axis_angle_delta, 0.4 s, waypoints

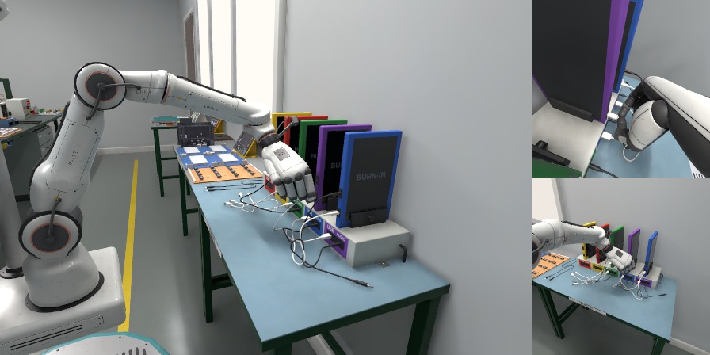R 700 -141 113, 37 -4 -93, -14 -99 -2, 0, tips 23 57 155, 26 76 157, 9 64 89, -14 61 80, -31 59 72. Base. Camera 187 -812 452, 47 83 -30, 88 -48 2

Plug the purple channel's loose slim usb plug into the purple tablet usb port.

position: 1.0 0.2 0.2; rotation: -0.29 -0.40 0.87 1.1; thumb: 0.6 2.5 -1.6; index: 0.6 -2.5 -1.8; middle: 0.0 0.0 0.0; ring: 0.0 0.1 0.0; little: 0.1 0.0 0.1
base: 0.0 0.0 0.0
